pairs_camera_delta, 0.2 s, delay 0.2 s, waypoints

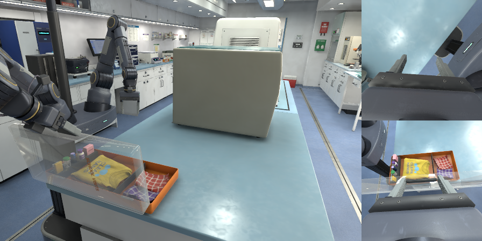R -357 28 698, 26 42 87, 93 14 -35, 83. L -301 -51 1345, -4 96 26, -99 -1 -14, 79. Base. Camera 579, 2 -94 -34

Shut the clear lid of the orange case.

R: position x=+0 y=-1 z=+2 rotation rx=-0.8 ry=+0.0 rz=+0.3 grip=-13 | L: position x=+0 y=+1 z=+0 rotation rx=+0.0 ry=+0.5 rz=+0.0 | base forward=+0 left=+0 turn_left=+0.0
